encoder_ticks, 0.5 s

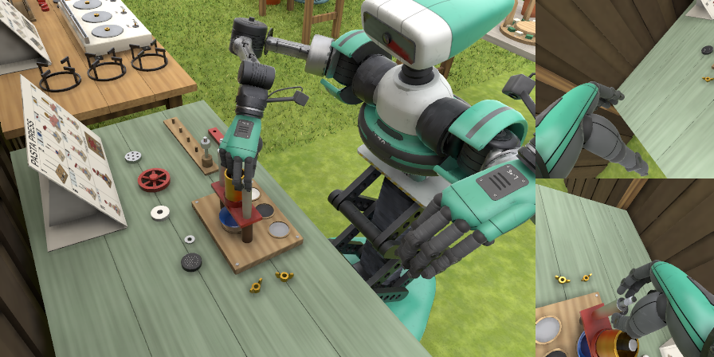R joints 115 45 -84 113 86 -64 28, 509 -30 983, 2 3 -100, 72 69 3, 29, tips 15 25 124, 24 69 125, 6 69 125, -10 39 63, -22 39 58. L joints 103 66 -28 90 86 -114 4, 459 398 1185, 0 0 -100, -95 30 0, 96, tips 15 12 123, 21 -106 124, 4 -106 125, -13 -107 122, -28 -104 102. Torso joints 159. Base. Camera 836 561 1592, -40 -63 -67, -86 51 3
3353,2566,1092,3335,3023,1314,2368,29,15,25,124,24,69,125,6,69,125,-10,39,63,-22,39,58,3225,2801,1725,3078,3028,746,2092,96,15,12,123,21,-106,124,4,-106,125,-13,-107,122,-28,-104,102,159,0,0,2048

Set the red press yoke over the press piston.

3432,2649,1167,3324,3164,1213,2281,44,15,18,124,24,76,125,7,77,125,-10,40,65,-21,39,59,3232,2797,1724,3075,3026,741,2092,96,15,12,123,21,-106,124,4,-106,125,-13,-107,122,-28,-104,102,157,0,0,2048
